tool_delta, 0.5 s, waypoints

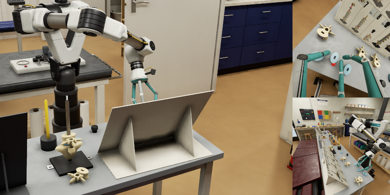R 25 801 1669, 21 81 -55, -88 -9 -46, 33, tips 0 -49 199, 10 6 200, -7 4 200. Base. Camera 849, 1 40 92, 100 -4 0

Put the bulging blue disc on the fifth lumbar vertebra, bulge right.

R485500529500500500498t500500500i498499499m500500500
